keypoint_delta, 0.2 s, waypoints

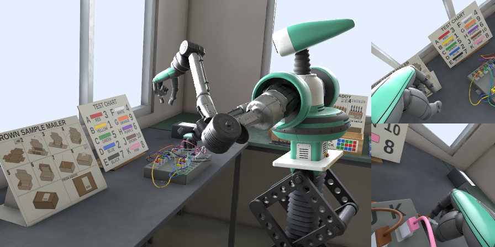R 42 618 2191, -9 97 22, -35 -24 90, 0, tips 15 36 123, 16 55 125, 6 44 71, -10 40 63, -21 39 57. L -52 273 1644, 3 99 13, 88 3 -48, 9, tips 15 -30 124, 16 -64 125, 6 -43 74, -10 -40 66, -22 -39 60. Base. Camera 635, 1 21 98, 100 -6 0

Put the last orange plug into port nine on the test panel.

R500506502501499500501499500t502511497i502488495m500500495r500500496l500500497 L499500501504501499496501503t500500500i499499500m500500500r500500500l500500500 B500500500
